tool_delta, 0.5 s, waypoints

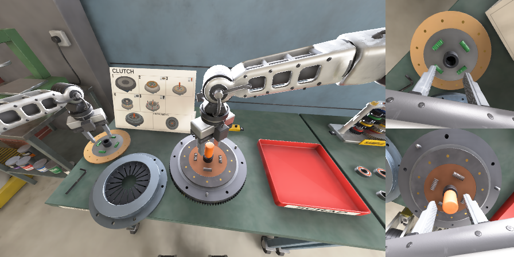R 53 332 250, 0 100 0, 83 0 55, 53. L -396 420 367, 0 100 0, 87 0 49, 54. Base. Head 0 45. Camera 494, 0 71 71, 100 0 0

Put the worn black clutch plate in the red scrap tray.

R500500546500500500500 L500500500 B500500500
